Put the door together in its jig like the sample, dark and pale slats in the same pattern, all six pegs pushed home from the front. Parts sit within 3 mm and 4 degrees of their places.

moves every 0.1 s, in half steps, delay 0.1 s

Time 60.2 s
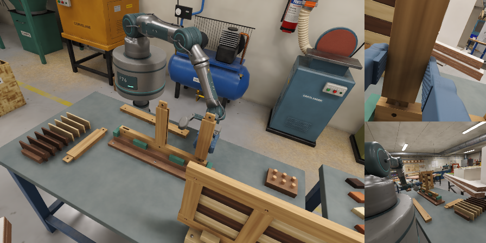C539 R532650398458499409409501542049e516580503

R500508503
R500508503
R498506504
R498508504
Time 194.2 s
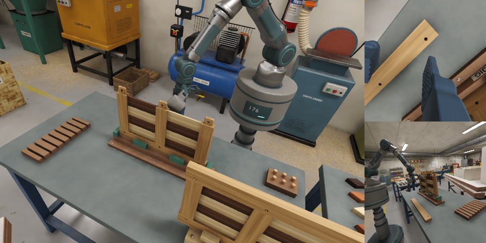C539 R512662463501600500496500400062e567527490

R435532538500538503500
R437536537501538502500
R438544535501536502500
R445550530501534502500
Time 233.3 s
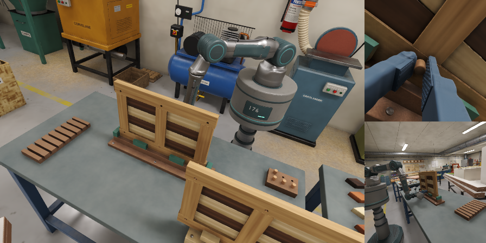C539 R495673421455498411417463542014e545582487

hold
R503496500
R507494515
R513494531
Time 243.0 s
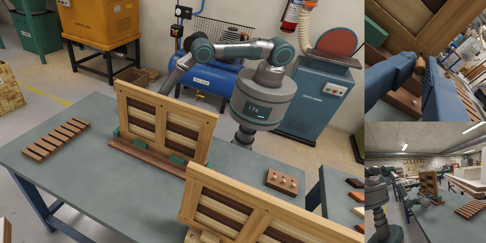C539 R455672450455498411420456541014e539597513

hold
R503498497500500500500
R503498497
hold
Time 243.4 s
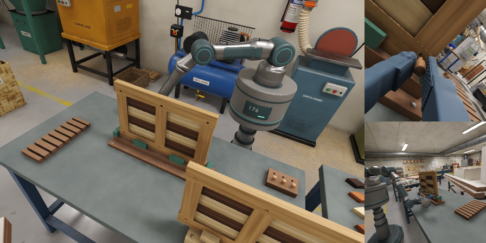C539 R455672449455497411421456542014e539597512

R502496496
R501496492500498500500
R498496488
R497496490
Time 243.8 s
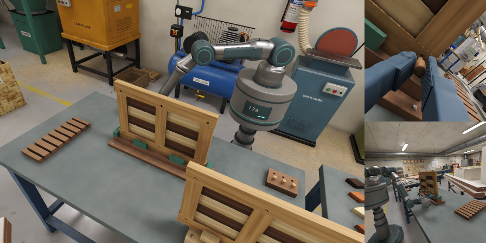C539 R454672448455498411420456541014e539597512

R498496491
R498496491
R497496487
R496496485
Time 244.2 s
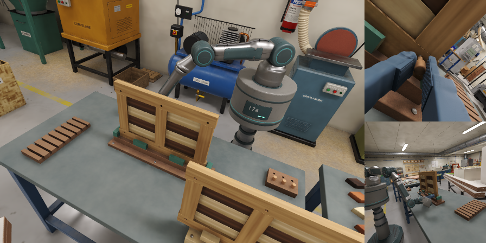C539 R454672446456498410420456541014e539598511

R494496484
R493496482
R493496482
R493494482
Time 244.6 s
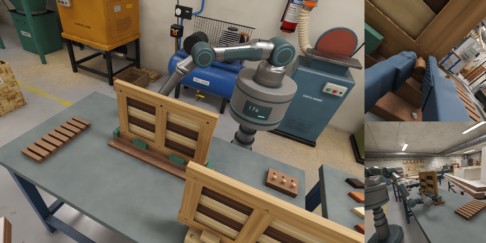C539 R453672444456498410420456541014e539599510

R493494482
R493494482
R493494482
R493494479
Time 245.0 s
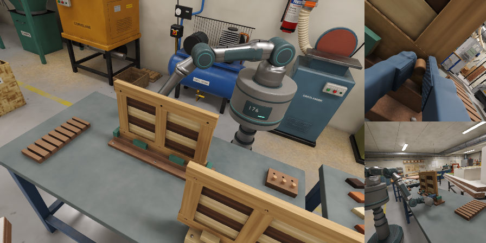C539 R452672443456498410420456541015e540600508

hold
R496494485
R503496500
hold
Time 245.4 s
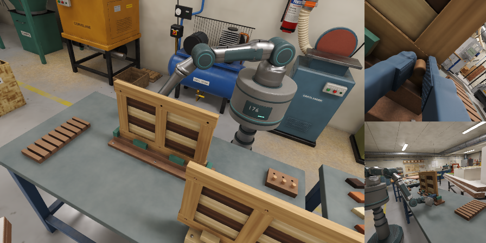C539 R451672442455498411420456541015e540600508

hold
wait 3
R503494500
R503494500500500500510
R503494500500500500505
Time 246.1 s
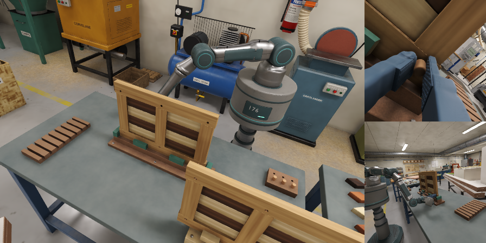C539 R451672442455498411420456541014e540600508

hold
hold
R504496505
R510496518
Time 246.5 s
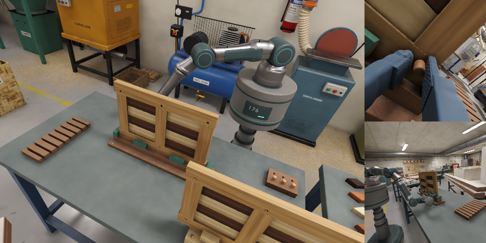C539 R451672442455498411420456541020e540599508

R516496536
R524494548
R535498546503496497500
R557504525509488492500
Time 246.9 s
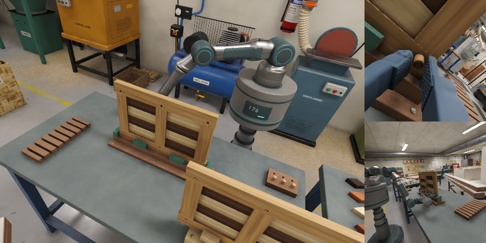C539 R455672449455498411420456541020e539595513

R580508496516480484500
R595510476520476481500
R601510469522474479500
R607512466522474479500
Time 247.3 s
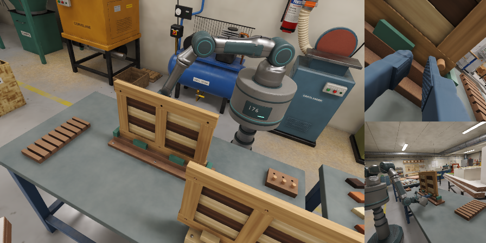C539 R471674449468513406411462525020e539582513

R613510464523472478503
R617508463523474478500
R619506465523476478500
R619506465525476480500
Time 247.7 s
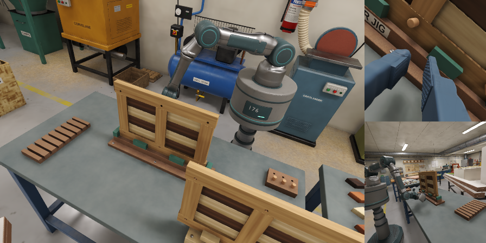C539 R494677441488532406404474504023e542569507

R617506466524478482500
R617506466524480482500
R619506465524482482500
R616506464526482484500
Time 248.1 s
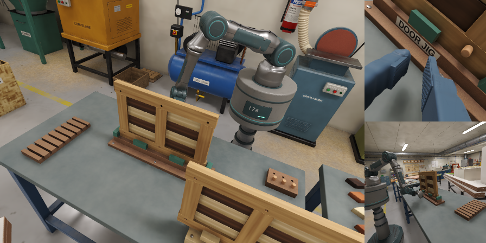C539 R518679434506548413402488487023e547558497

R617506466527482486500
R617504469527482488500
R616504471527484488500
R616502474528484490500
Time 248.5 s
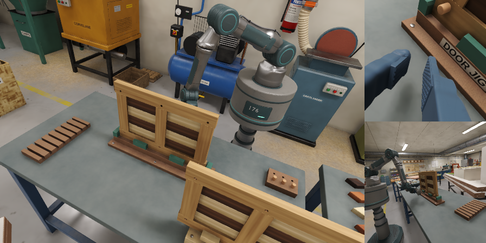C539 R540680428519561423403499475023e553551488

R615502476528482493500
R616500477527478496500
R616498477527476496500
R615494476527476501500
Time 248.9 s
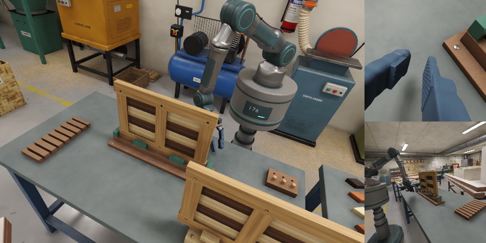C539 R564682422531574440407510464023e564543474

R613494474527474504500
R608492471525470505500
R600488467523470509500
R592486461521470513500
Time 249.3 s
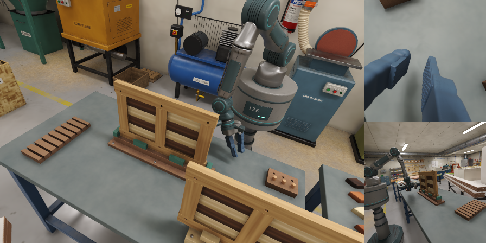C539 R590681416539585465416517448023e585534457

R587484454518468516500
R577482449514468517500
R569482446511470520500
R559482446509472524500
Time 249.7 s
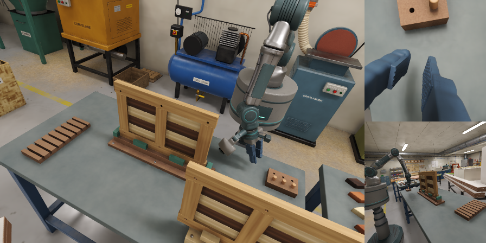C539 R605678407535592483426515434023e600531450

R549484449508474525500
R541488456506474523500
R535492464506474523500
R529496469505472525500
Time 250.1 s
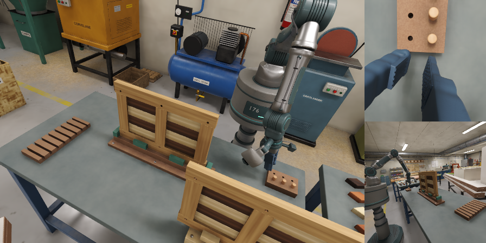C539 R617675395518598496441507420023e620530443

R524498472503474526500
R519500479502478522500
R513502487500484516500
R503502495
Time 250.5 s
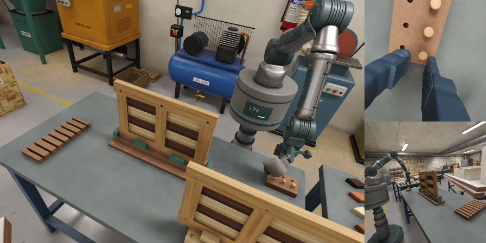C539 R622675390503600500454501411023e628531441

hold
R498498501500500500500
R500498503
hold
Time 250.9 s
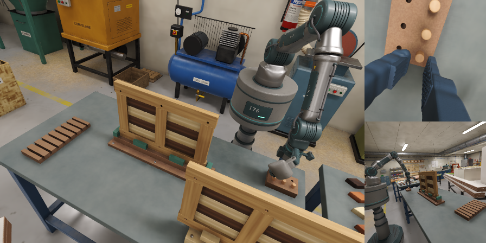C539 R622676389499600500457499410023e630531440

hold
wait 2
R498498504
hold
hold
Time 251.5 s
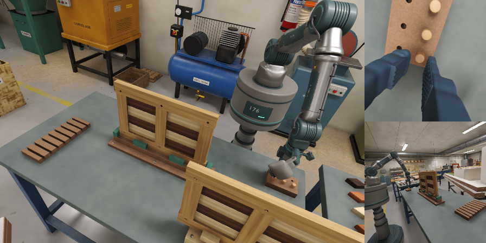C539 R622676389499600500457499410023e629531440

hold
R500520503
R500544503500498500500
R500548503
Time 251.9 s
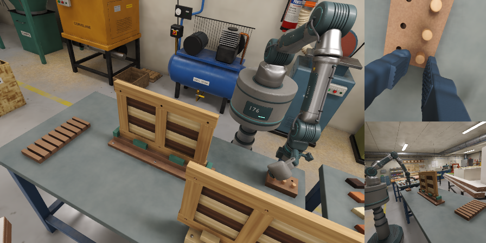C539 R622681389499600500457500410023e629535438

R500534503
R501516504
hold
R500498503
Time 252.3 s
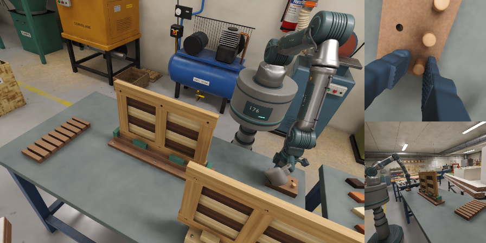C539 R622686389499600500458500409023e629538435

R500498503499500498477
hold
hold
hold
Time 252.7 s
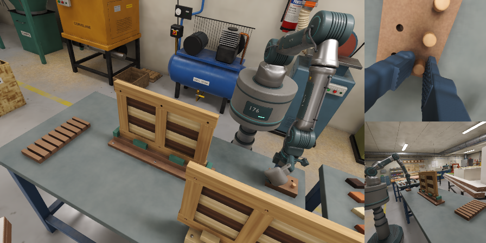C539 R622686389500600499458499409015e629538435

hold
hold
R498476501
R497456503498500501500
R483446501491500502500
